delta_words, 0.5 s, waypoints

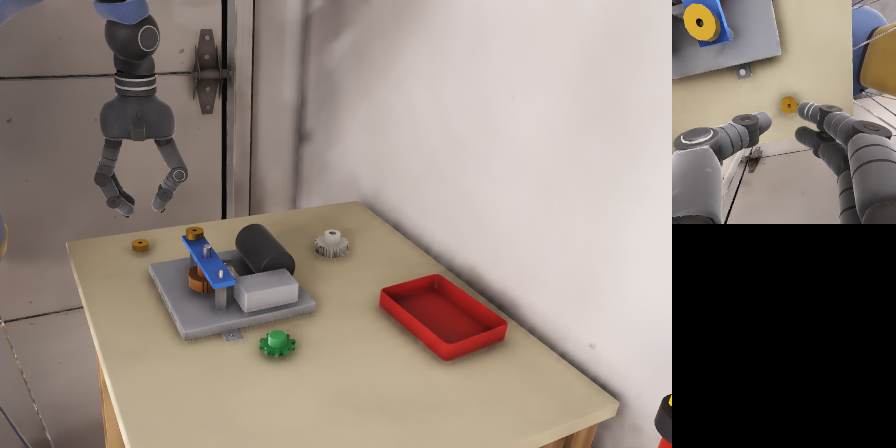R -283 426 935, 0 100 1, -97 0 -22, 26, tips 0 -25 176, 15 24 178, -15 24 178. Camera 1371, 3 43 90, 100 -8 0

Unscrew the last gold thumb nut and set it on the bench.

R right 50 up 28 near 36 tipnear 1 cw 62 open 1t500500500i500500500m500500500
